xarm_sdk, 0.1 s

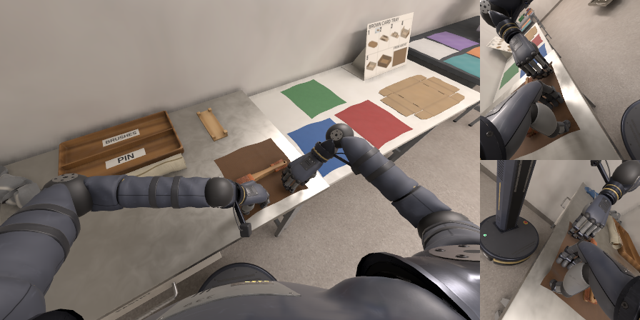R 397 -260 875, 0 1 -100, -34 94 1, 37, tips 15 21 124, 21 73 126, 4 72 125, -13 72 122, -28 76 110. L 341 -94 875, 0 -1 -100, -33 94 -1, 39, tips 15 -19 124, 21 -73 126, 4 -73 125, -12 -73 122, -28 -75 109. Base. Head -9 54. Camera 120 -10 1470, 58 -9 -81, -15 -99 0
right.set_servo_cartesian([397.2, -260.0, 875.2, 179.7, 0.0, -160.4])
right.set_gripper_position(325)
right.move_thumb(14.9, 20.6, 124.4)
right.move_index(20.7, 72.7, 125.8)
right.move_middle(3.9, 71.8, 125.0)
right.move_ring(-12.5, 72.0, 121.9)
right.move_little(-27.9, 76.3, 109.6)
left.set_servo_cartesian([340.8, -93.7, 874.9, -179.6, -0.1, -160.4])
left.set_gripper_position(346)
left.move_thumb(14.7, -19.2, 124.4)
left.move_index(20.7, -73.4, 125.7)
left.move_middle(4.0, -73.1, 125.2)
left.move_ring(-12.1, -73.1, 121.8)
left.move_little(-27.8, -74.7, 109.2)
base.move(0.0, 0.0, 0.0)
head.move(-8.7, 54.4)

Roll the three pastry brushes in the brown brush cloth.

right.set_servo_cartesian([396.5, -258.9, 871.0, 179.8, -0.2, -160.4])
right.set_gripper_position(249)
right.move_thumb(14.9, 24.5, 124.4)
right.move_index(20.7, 66.2, 125.8)
right.move_middle(3.8, 67.4, 125.0)
right.move_ring(-12.5, 66.1, 121.9)
right.move_little(-27.9, 72.6, 109.6)
left.set_servo_cartesian([342.5, -96.0, 869.8, -179.8, -0.2, -160.3])
left.set_gripper_position(264)
left.move_thumb(14.8, -23.7, 124.4)
left.move_index(20.7, -67.4, 125.7)
left.move_middle(4.0, -68.2, 125.2)
left.move_ring(-12.1, -68.1, 121.8)
left.move_little(-27.8, -69.8, 109.2)
